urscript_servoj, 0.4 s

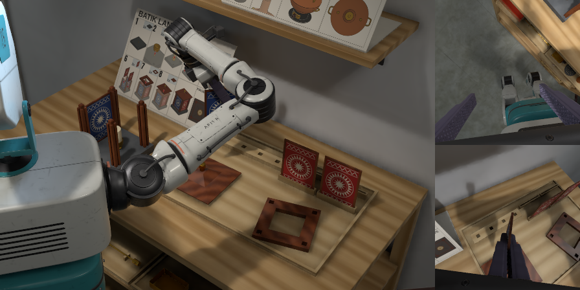R joints 124 66 -115 94 -105 107 -70, 452 -533 1058, 0 -50 -86, -100 0 -1, 3. L joints 150 32 -100 106 -35 99 -107, 284 112 1211, 0 0 -100, 0 -100 0, 128. Torso joints 348. Base. Camera -885 -145 1991, 76 -21 -61, -25 -97 1
servoj([2.1689, 1.1466, -2.0070, 1.6376, -1.8239, 1.8756, -1.2180]) # right
rq_move(249) # right
servoj([2.6204, 0.5631, -1.7478, 1.8474, -0.6158, 1.7253, -1.8620]) # left
rq_move(0) # left
set_torso([0.348])
set_base([0.000, 0.000, 0.0000])

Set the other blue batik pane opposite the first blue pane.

servoj([2.2701, 0.9607, -1.9878, 1.6286, -1.6906, 1.8926, -1.2972]) # right
rq_move(255) # right
servoj([2.6216, 0.5623, -1.7467, 1.8428, -0.6144, 1.7285, -1.8633]) # left
set_torso([0.347])
set_base([0.000, 0.000, -0.0002])
